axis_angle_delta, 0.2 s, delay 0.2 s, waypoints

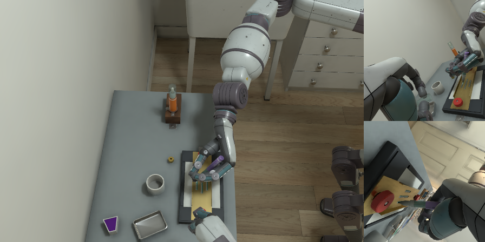R 725 341 93, 65 74 -18, -76 61 -25, 0, tips 21 53 153, 30 66 155, 6 63 154. L 681 517 128, 36 -31 -88, -67 57 -48, 0, tips 26 -42 133, 30 -70 135, 9 -56 78. Base. Camera 661 850 1054, 12 -57 -81, -98 -20 0

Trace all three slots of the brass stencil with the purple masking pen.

right position: 0.5 1.3 -0.2; rotation: 0.38 0.92 0.04 7.3; thumb: 0.0 0.0 -0.1; index: 0.0 -0.2 0.0; middle: 0.0 0.1 0.1
left position: 0.0 0.0 -0.1; rotation: 0.27 -0.33 0.90 0.6; gripper: 0.0; thumb: 0.4 -1.9 -1.0; index: 0.0 1.7 -1.0; middle: 0.0 0.1 0.1
base: 0.0 0.1 0.0
